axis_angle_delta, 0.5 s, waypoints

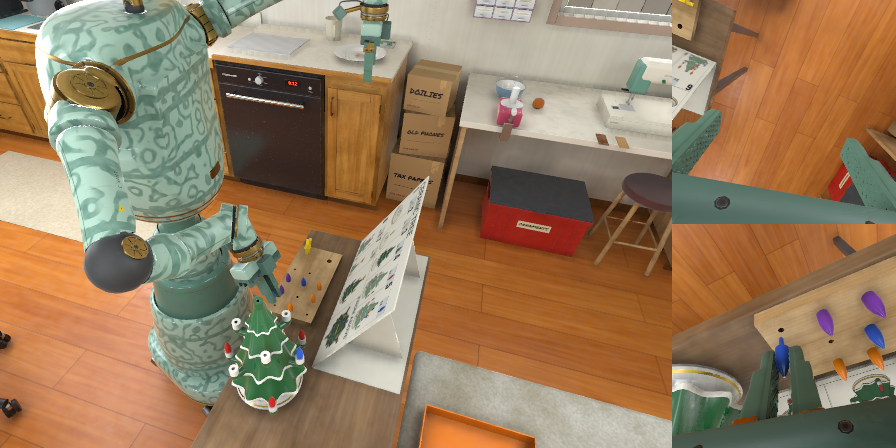R 360 -254 56, 39 -13 -91, 35 94 1, 12. L 517 230 429, 0 0 -100, 0 100 0, 110. Base. Camera 585 -862 824, -10 75 -65, 99 15 2

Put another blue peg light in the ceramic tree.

right position: 0.3 -5.9 8.3; rotation: 0.01 0.01 -1.00 21.1; gripper: 0.9
left position: 0.0 0.0 0.0
base: 0.0 0.0 0.0
